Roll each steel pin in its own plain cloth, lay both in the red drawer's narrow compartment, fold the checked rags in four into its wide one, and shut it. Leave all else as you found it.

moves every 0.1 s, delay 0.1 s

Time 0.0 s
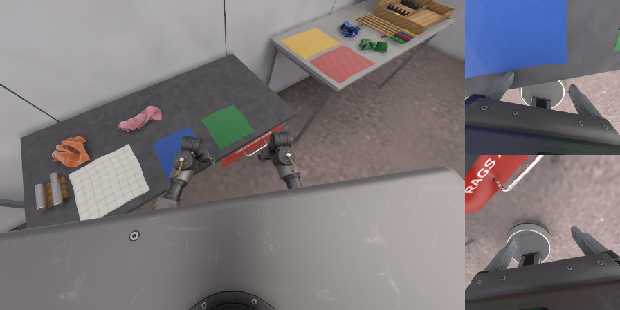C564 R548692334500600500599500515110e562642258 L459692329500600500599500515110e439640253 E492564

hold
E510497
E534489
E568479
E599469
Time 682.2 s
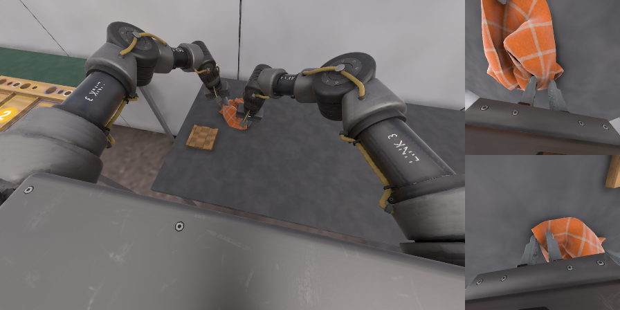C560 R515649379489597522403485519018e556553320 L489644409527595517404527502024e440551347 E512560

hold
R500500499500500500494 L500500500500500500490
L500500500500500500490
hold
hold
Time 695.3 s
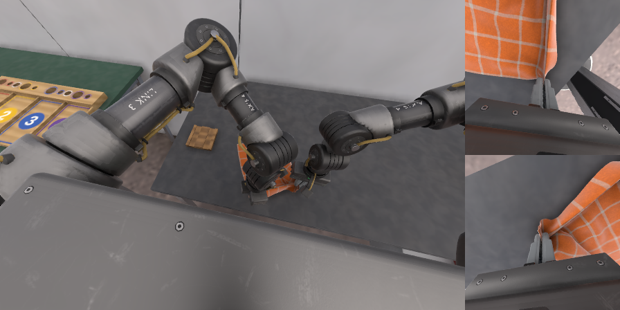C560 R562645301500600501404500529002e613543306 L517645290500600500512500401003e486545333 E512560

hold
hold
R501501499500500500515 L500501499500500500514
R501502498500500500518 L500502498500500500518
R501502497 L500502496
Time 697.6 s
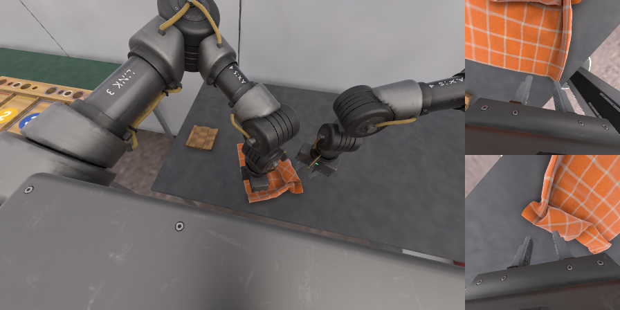C560 R564633310500600501423499563040e615532303 L516633299500600500516500401041e476535337 E512560

R494502533500519500500 L495503534500498500500e478498509
R494502536500519500500 L495504539500498500503e477500509
R493502539500519500500 L494505541500498500500
R491503541500519500500 L493507544500498500500
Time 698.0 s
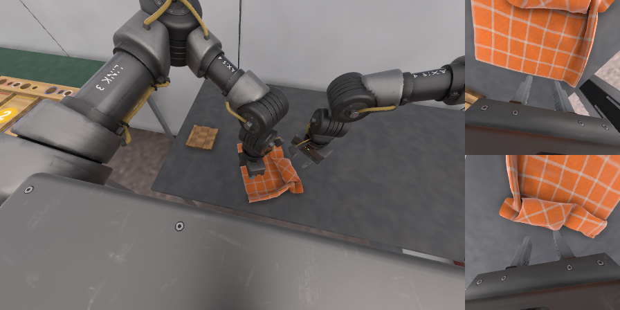C560 R562633323500600500441500581043e610533306 L514634313500600500519500402041e467535341 E512560

R490504544500519500500 L493508548500498500500
R488504547501519500500 L493510552
R487506550501519500500 L493512555500498500500e484505505
R488506550501518500500 L493512554501498500500
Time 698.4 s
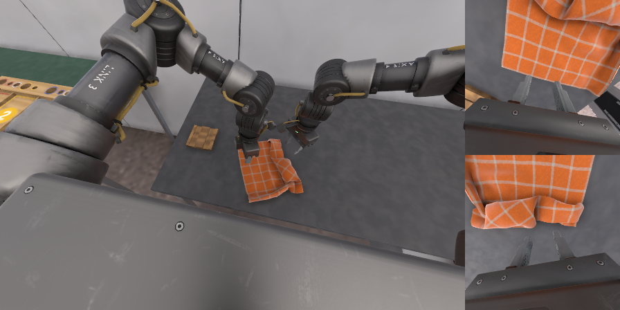C560 R558635341500600500464500593043e601537311 L512637332500600499521499402044e459537344 E512560

R492504534500512500500 L495508537
R496501514
R499499501501501500500
L501499498
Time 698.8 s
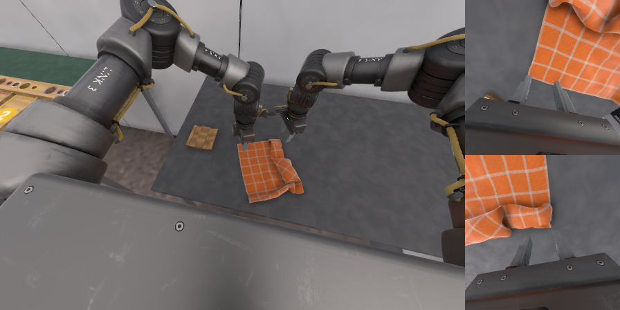C560 R555636352500600500478500597043e595539314 L510640344500600499522499402044e458538344 E512560

hold
R500500501
hold
R499500500500500500493 L499501500
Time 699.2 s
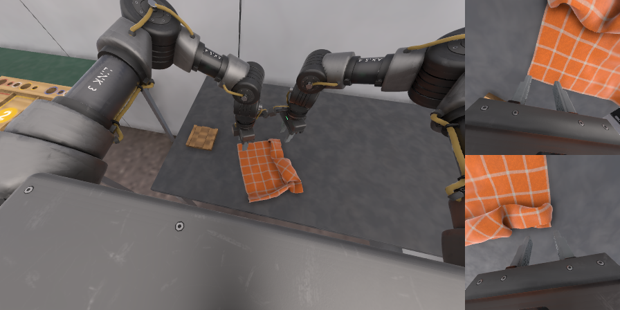C560 R555636352500600500478500597043e595539314 L510640344500600500522500402044e458538344 E512560

R495502498 L499507500500501500500
R490504496500500500485 L499514501500503500500
R487507496e492502503 L499517502500504500500
R487508496500499500492 L498516502500505500500
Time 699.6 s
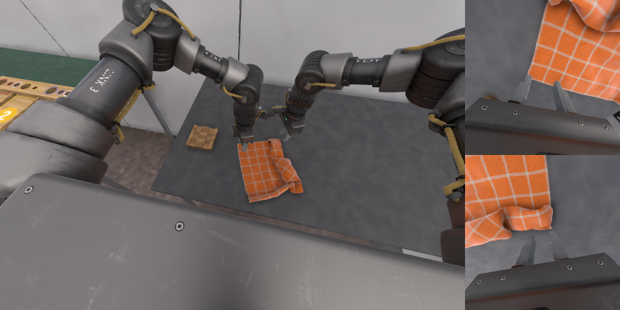C560 R553637351500600501478499598028e593540315 L510643344500600500520500402044e458541344 E512560

R490510497 L499512501500505500500
R494511497500500500500 L499509500500504500500
R498513499 L500506500
R499515500 L500505500
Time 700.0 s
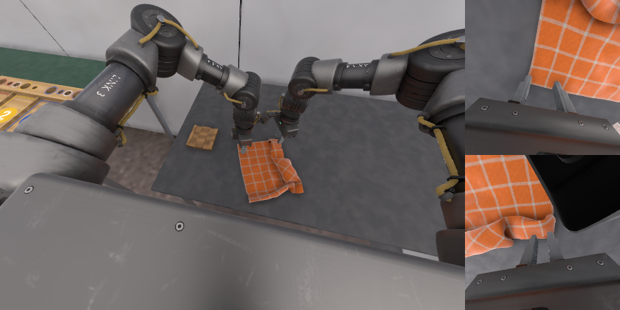C560 R549641350500600501477500597020e591543316 L509648345500600500514500401044e459544344 E512560

R500519500
R499519500 L500502500
R500513500
hold
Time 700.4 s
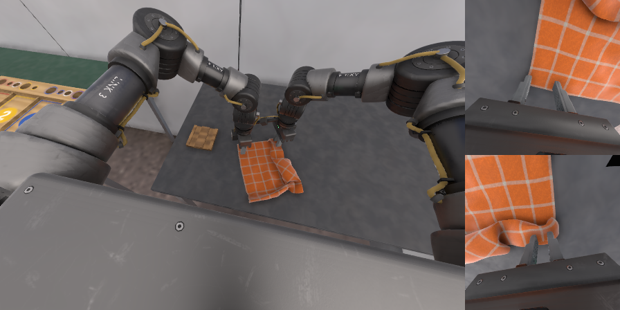C560 R549648350500600500477500597020e590548316 L509649345500600500514500401044e459545344 E512560

hold
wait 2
R500500500
R500502500 L500500500
R500504500 L500501500
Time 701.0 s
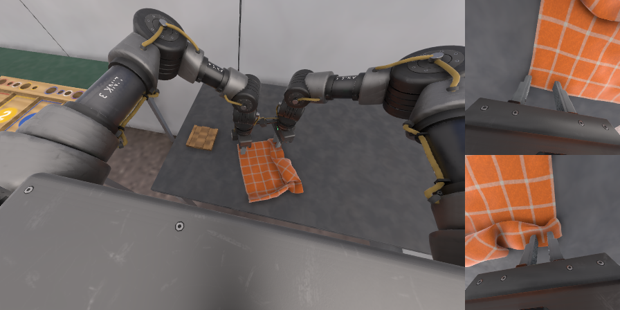C560 R549649350500600501477499597020e590548316 L509649345500600500514500401044e459545344 E512560

R500506499 L500503500
R500506499 L500505500
R500505499 L500504500
hold
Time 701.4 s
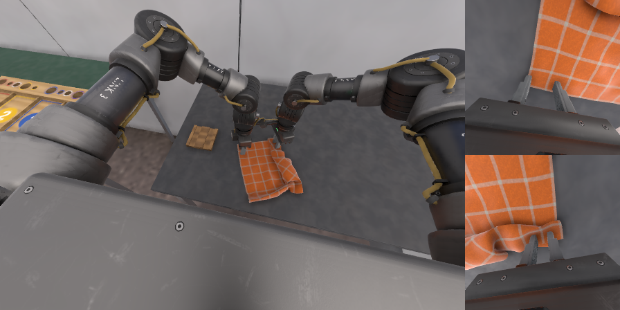C560 R549650350500600501477499597020e590549316 L510651345500600500514500401044e459546345 E512560

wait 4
L500502500500500500494
hold
L500502500500500500494
hold
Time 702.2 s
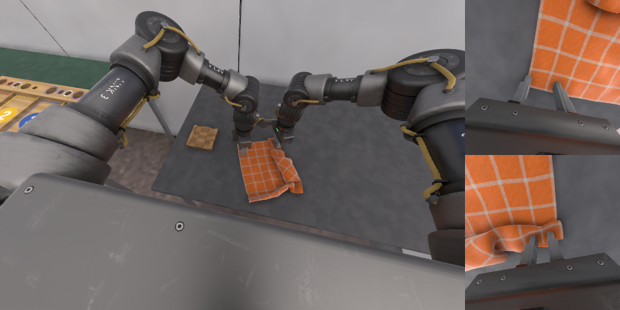C560 R549650351500600501477499597020e590549317 L510651345500600500514500401038e459546345 E512560

hold
hold
L500501500500500500494
hold
hold
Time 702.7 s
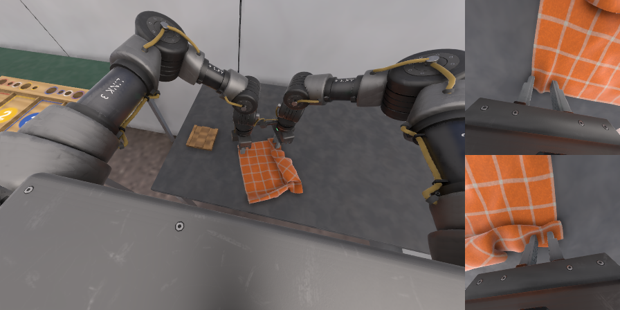C560 R549650350500600501477499597020e590549317 L510651345500600500514500401032e459546345 E512560

hold
L500502501500500500495
hold
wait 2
L500502500500500500494
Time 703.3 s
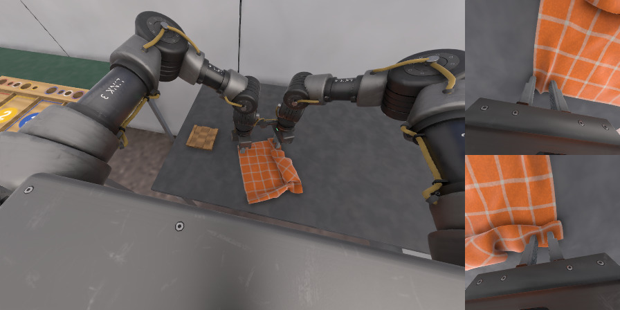C560 R549650351500600501477499597020e590549317 L510651345500600500514500401027e459546345 E512560

hold
hold
hold
L500502500500500500494
hold
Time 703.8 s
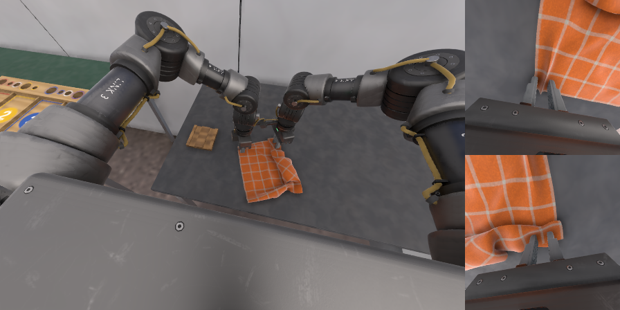C560 R549650351500600501477499597020e590549317 L510651345500600500514500401016e459546345 E512560

hold
hold
L500502501500500500495
hold
hold
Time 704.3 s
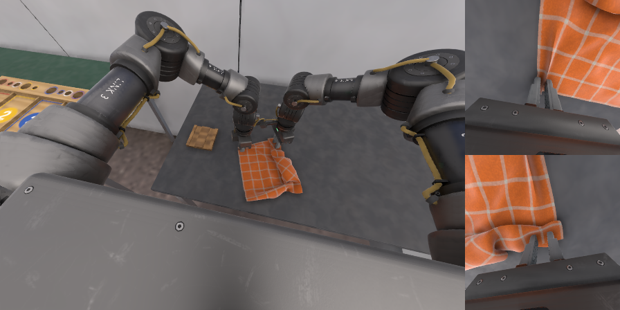C560 R549650351500600501477499597020e590549317 L510651345500600500514500401010e459546345 E512560

hold
L500502500500500500497
hold
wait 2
L499502501499500500495
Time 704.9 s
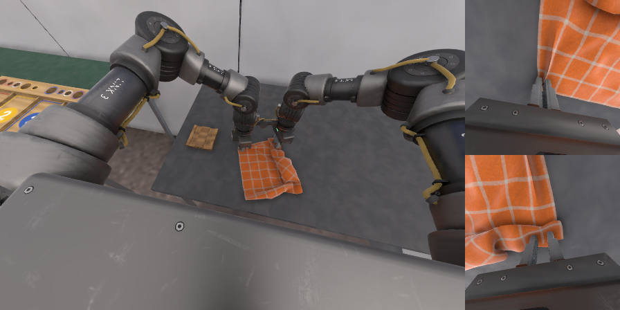C560 R549650350500600501477499597020e590549317 L510651345500600500514500401005e459546345 E512560

hold
L500502501500500500500
L500502500
hold
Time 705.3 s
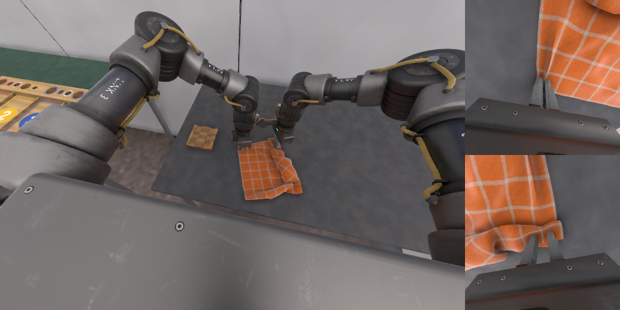C560 R549650351500600501477499597020e590549317 L510651345500600500514500401002e459546345 E512560

hold
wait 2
R506504501
R511504502
R516504502
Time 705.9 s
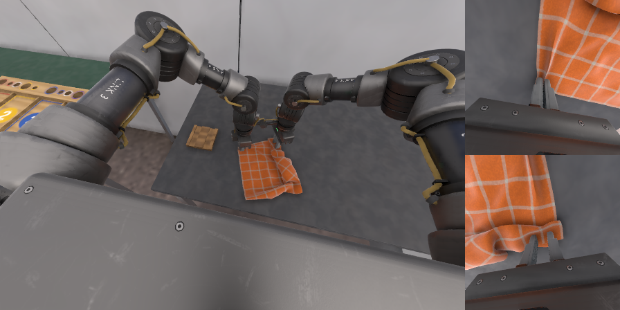C560 R550650351500600501477499597020e591549316 L510651345500600500514500401002e459546345 E512560

R518504503
R519504503
R519503503
R518503503
